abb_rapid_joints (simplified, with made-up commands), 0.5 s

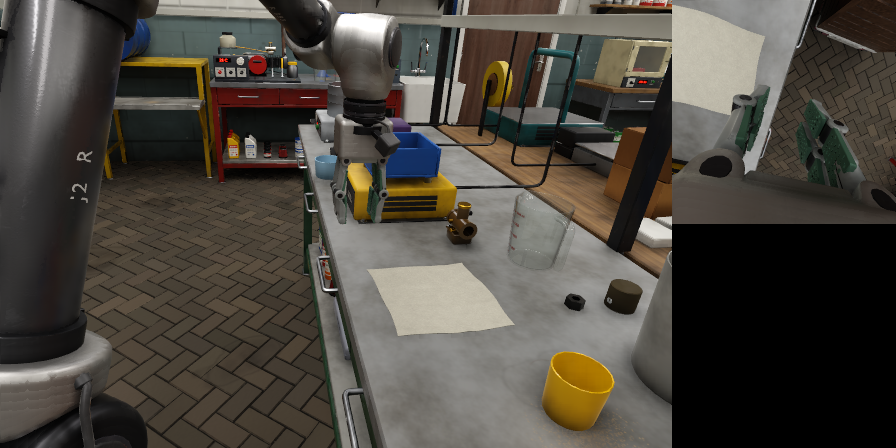R joints 31 16 100 1 64 -33, 666 -402 1068, 0 1 -100, -3 100 1, 44. Camera 28 -267 1347, 89 -14 -43, -14 -99 3
MoveAbsJ [31.0,16.3,99.7,0.5,64.2,-32.7], v10, fine, tool0;
g_MoveTo 44.1;

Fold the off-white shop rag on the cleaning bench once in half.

MoveAbsJ [40.4,30.0,82.9,0.1,67.2,-42.4], v300, fine, tool0;
